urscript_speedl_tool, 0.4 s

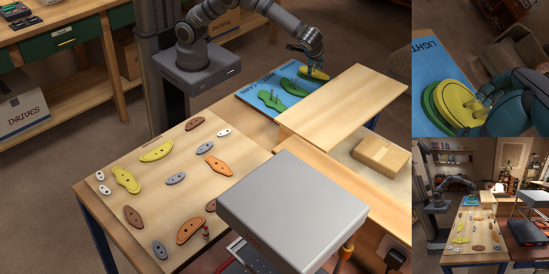R 393 862 1270, 1 100 -1, 63 0 78, 39, tips 13 14 105, 18 66 105, 3 65 105. Base. Camera 916, -2 69 73, 100 2 0

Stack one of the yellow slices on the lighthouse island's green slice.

speedl(in_tool([0.000, 0.000, 0.016, 0.00, 0.00, 0.00]), a=5)
rq_move(177)
set_thumb([0.000, -0.008, 0.001])
set_index([-0.002, 0.005, 0.000])
set_middle([0.000, 0.000, 0.000])
set_base([0.000, 0.000, 0.000])
